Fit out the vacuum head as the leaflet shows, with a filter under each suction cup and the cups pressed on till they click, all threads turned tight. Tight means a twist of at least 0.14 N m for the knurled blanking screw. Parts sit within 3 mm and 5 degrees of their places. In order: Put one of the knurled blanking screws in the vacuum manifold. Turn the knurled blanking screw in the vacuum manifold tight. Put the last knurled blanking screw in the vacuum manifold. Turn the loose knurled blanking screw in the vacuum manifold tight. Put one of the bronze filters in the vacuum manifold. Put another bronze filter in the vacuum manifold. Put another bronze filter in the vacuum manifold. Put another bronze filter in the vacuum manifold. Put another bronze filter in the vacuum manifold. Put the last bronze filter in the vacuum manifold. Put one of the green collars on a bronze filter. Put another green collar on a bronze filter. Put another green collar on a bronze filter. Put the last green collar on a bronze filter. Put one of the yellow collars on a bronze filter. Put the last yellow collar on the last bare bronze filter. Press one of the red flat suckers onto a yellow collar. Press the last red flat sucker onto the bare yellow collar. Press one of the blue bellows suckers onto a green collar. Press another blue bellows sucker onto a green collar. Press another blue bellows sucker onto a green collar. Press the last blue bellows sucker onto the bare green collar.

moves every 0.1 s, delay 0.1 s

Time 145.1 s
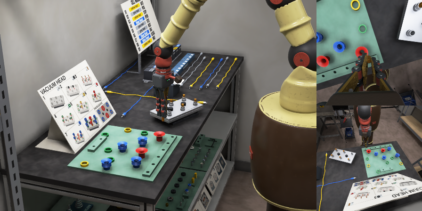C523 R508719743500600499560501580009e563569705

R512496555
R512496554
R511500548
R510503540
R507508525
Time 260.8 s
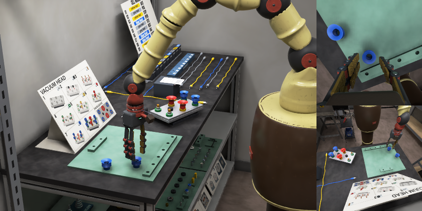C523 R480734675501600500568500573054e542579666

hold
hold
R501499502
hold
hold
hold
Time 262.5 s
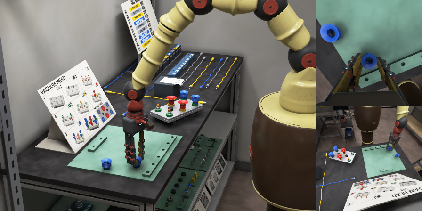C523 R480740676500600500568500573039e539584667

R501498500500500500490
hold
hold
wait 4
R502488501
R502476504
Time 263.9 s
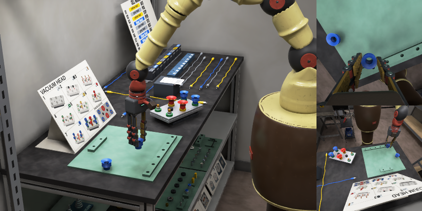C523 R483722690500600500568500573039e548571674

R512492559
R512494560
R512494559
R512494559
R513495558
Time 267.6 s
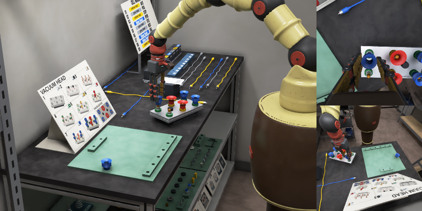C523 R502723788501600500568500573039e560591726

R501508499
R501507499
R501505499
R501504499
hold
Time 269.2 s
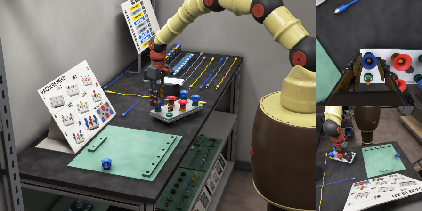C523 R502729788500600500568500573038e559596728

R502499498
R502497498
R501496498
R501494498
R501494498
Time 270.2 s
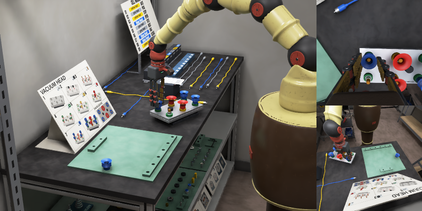C523 R502729788500600500568500573038e560594727

hold
hold
hold
hold
hold
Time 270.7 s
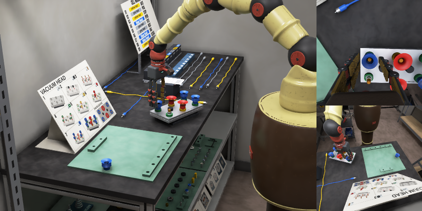C523 R502729788500600500568500573051e560594727

hold
hold
R501498499
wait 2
R501488499
R501478497500500500503
R496469488
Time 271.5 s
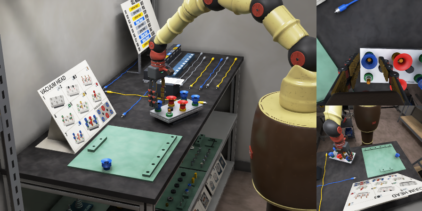C523 R502727788500600500568500573051e560591726

R492471475
R484478461500499500500
R480489450
R477499444
R477503444
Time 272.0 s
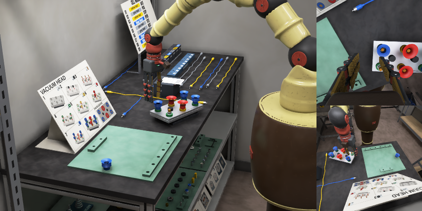C523 R495717771500600500567500574054e557582715

R478505445499499500500
R478505445
R478504444
R477504444
R477504444500499500500
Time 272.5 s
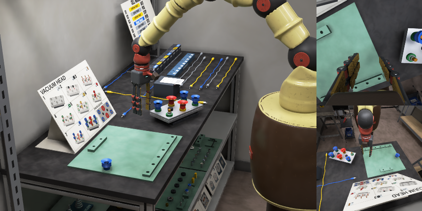C523 R483720743500600500567500574054e549580701

R477505444
R478505444
R478505445
R478504445499499501500
R477504445
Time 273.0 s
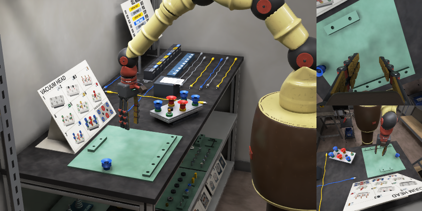C523 R470724715501600501566499575054e541582686

R477504444
R477505444
R477505444499499500500
R478507445
R480509450
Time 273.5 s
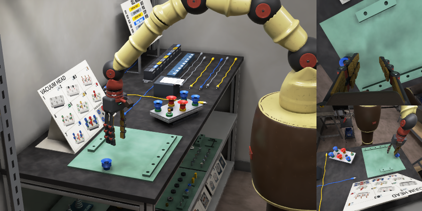C523 R458727687501600500565499576054e534587671

R483510458
R489511473
R496512486
R500507497
R501502500
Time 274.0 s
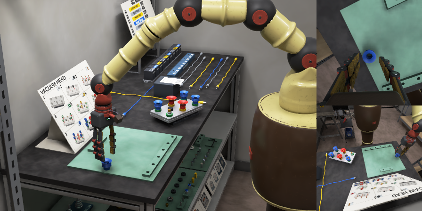C523 R451733671501600500565499576054e530594664

hold
hold
hold
hold
R501498502
R501499503
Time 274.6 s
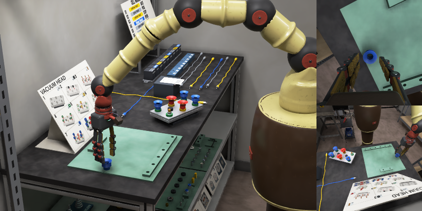C523 R451734671501600500565500576054e530594664

hold
hold
hold
R502503501
R502508501
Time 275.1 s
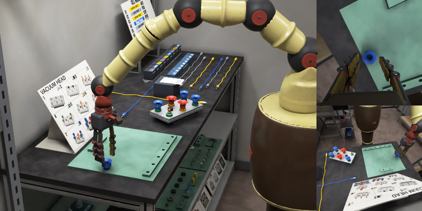C523 R451734672500600500565500576054e530594664

R502512501
R500510501500500500460
R501508501500500500460
R501505500500500501460
R502502500
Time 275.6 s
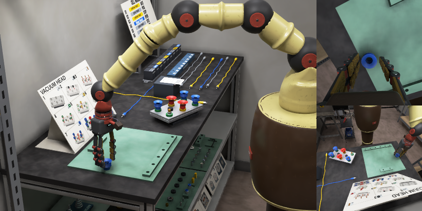C523 R451740672501600500565500576054e529599664

hold
R502498500500500500460
R502499500500500500460
R501499500500500500490
R501499501500500500490
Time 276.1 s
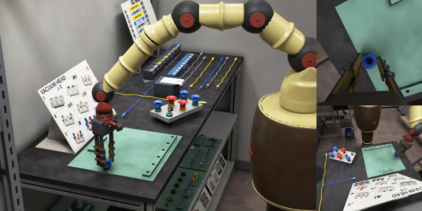C523 R451740672500600500565500576039e529599664

R501499501500500500490
hold
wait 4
R502489501
R503478503
R507464510
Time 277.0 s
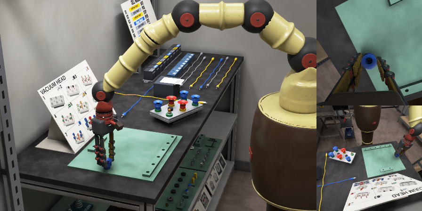C523 R451737673500600500565500576038e530595664

R513458519
R520461531
R525470541
R529483547
R530490549
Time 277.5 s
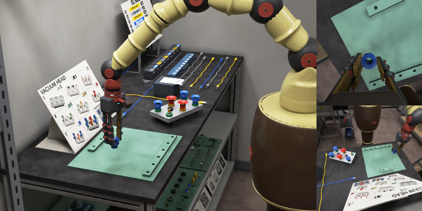C523 R461721689499600499565501576038e539580673

R532495550
R531494550
R532494549
R532494548
R532494548
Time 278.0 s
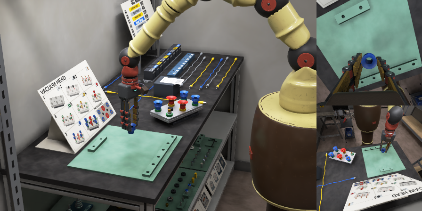C523 R477719714500600499565501576038e547575687

R531495548
R531495548
R531495548
R532495548
R532494548
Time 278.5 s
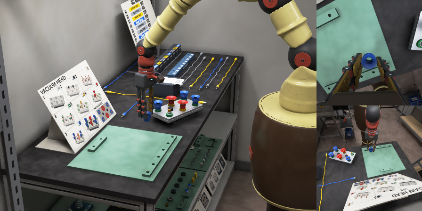C523 R493717739500600499565501576038e556572700

R531494548
R531494548
R531496547
R531497546
R528500542
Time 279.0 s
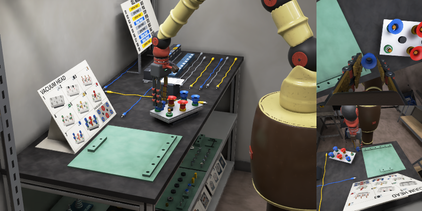C523 R508716764500600499565501576038e565573713

R524503536
R516508523
R508510511
R503509502
R501504499501499500500
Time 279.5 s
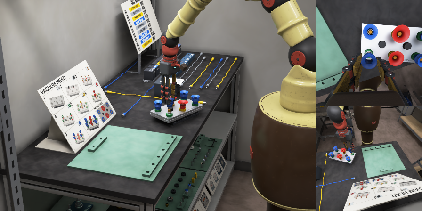C523 R515720775500600499565501576038e567577720

R501501498
hold
hold
hold
hold
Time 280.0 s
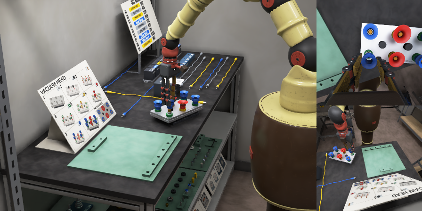C523 R515721775500600499564500576038e567578720

hold
hold
R501498497
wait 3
R500500499
R500504498
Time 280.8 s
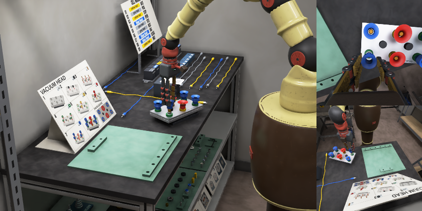C523 R515721774500600499564500577038e567578720

R501507498
R501508499
R501507499
R501506499
R501505499
